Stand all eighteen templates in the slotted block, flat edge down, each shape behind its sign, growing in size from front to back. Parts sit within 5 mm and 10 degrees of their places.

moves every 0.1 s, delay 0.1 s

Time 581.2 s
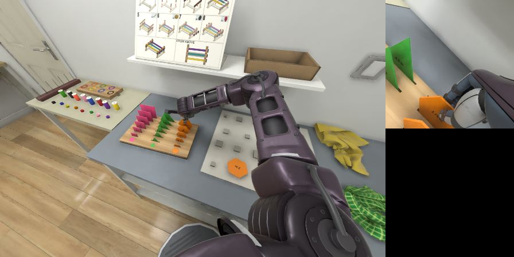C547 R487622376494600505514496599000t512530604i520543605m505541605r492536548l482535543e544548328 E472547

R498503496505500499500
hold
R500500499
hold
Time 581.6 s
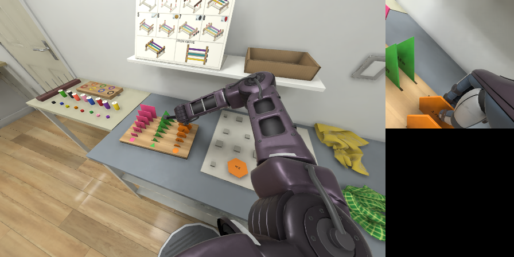C547 R487623375496599512514488598000t512530604i520543605m505541605r492536548l482535543e543550329 E472547

hold
Rt500503499i500499499m500499499
Rt500499500i500499500m500499500
Rt500498500i500502500m500502500
Rt500496500i500504500m500505500
Rt500496500i500508501m500505500
Ri501508501
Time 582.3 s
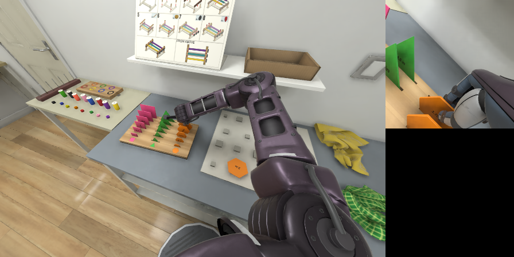C547 R487623375496599512514488598003t512527604i520543606m505543604r492536548l482535543e543550329 E472547

Rt501500500i501510500m500506500r500499502l500499502
Rt500502500m500506500r500499504l500499503
Rr500499503
Ri500501499m500502501r500498503l501498503
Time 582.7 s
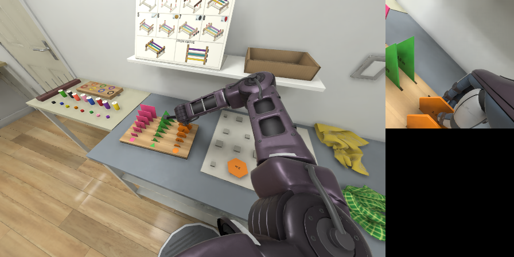C547 R487623375496599512514488598012t513525604i520551606m505549604r492535549l482534545e543550329 E472547

Rr500498503l501499503
R499498499
R499497499
R500495499r500500501l500500501
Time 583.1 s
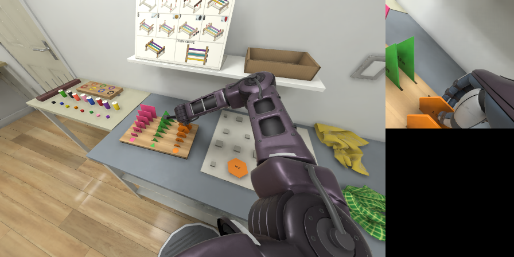C547 R487623375496599512514489598012t512527604i520552606m505552605r492533553l482533548e543550329 E472547

R500495499l500500501
R500494498r500501501l500500501
R499495498
R499494499r500501501
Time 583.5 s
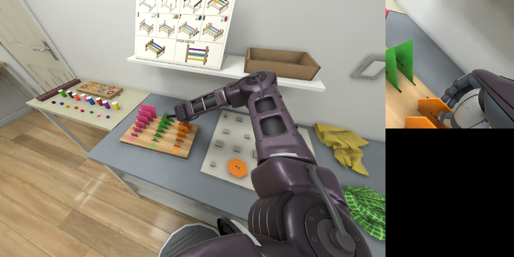C547 R487622375496599512514488598012t512527604i520552606m505551605r492533554l482533549e543549329 E472547

R499492499t500488501i500512500m500513500
R500488499t500476500i500522500m500521500
R500484499t501468500i500533499m500534499
R500483499t501473498m500528499
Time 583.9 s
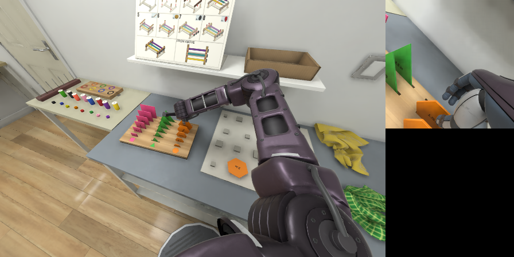C547 R487619375496599512514489598032t512517605i520562606m505562606r492534555l482533550e544547328 E472547

R500486499m500518499
Ri499506499
hold
Ri500502500
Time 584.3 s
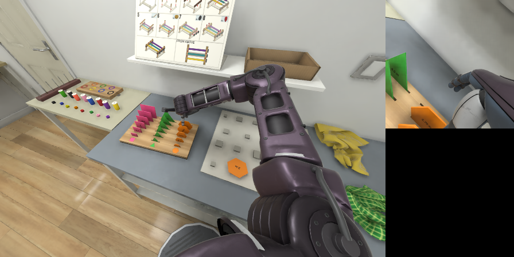C547 R487613375496599512514488598081t513491603i520587605m505589605r492534555l482533550e545545328 E472547

Rt500499500
hold
B503503494
B509510479
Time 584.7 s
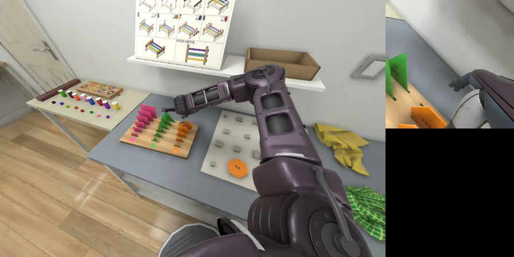C547 R487614375496599512514488598081t513489603i520588605m505590605r492534555l482533550e545545328 E472547

B517518461
R497500499 B523524447
B525525443
B523523449
